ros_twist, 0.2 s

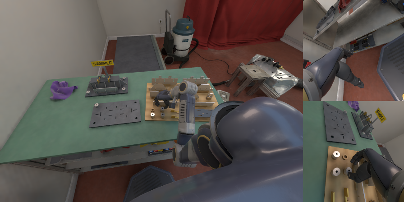R 427 -285 924, 0 0 -100, 86 51 0, 33, tips 15 23 124, 23 71 125, 6 71 125, -10 40 66, -21 39 60. L 91 271 523, 0 0 -100, -100 0 0, 96, tips 15 12 123, 21 -106 124, 4 -106 125, -13 -107 122, -28 -104 102. Base. Head -28 52. Camera 97 -35 1505, 54 -29 -79, -47 -88 0

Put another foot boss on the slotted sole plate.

right_twist: {linear: {x: -0.015, y: -0.022, z: -0.018}, angular: {x: -0.03, y: 0.00, z: 0.04}}
right_gripper: {position: 0.033}
right_thumb: {thumb_x: 0.000, thumb_y: 0.000, thumb_z: 0.000}
right_index: {index_x: 0.000, index_y: 0.000, index_z: 0.000}
right_middle: {middle_x: 0.000, middle_y: 0.000, middle_z: 0.000}
right_ring: {ring_x: 0.000, ring_y: 0.000, ring_z: 0.000}
right_little: {little_x: 0.000, little_y: 0.000, little_z: 0.000}
left_twist: {linear: {x: 0.000, y: 0.000, z: 0.000}, angular: {x: 0.00, y: 0.00, z: 0.00}}
left_gripper: {position: 0.096}
left_thumb: {thumb_x: 0.000, thumb_y: 0.000, thumb_z: 0.000}
left_index: {index_x: 0.000, index_y: 0.000, index_z: 0.000}
left_middle: {middle_x: 0.000, middle_y: 0.000, middle_z: 0.000}
left_ring: {ring_x: 0.000, ring_y: 0.000, ring_z: 0.000}
left_little: {little_x: 0.000, little_y: 0.000, little_z: 0.000}
cmd_vel: {linear: {x: 0.000, y: 0.000}, angular: {z: 0.00}}
head: {pan: 0.00, tilt: 0.00}
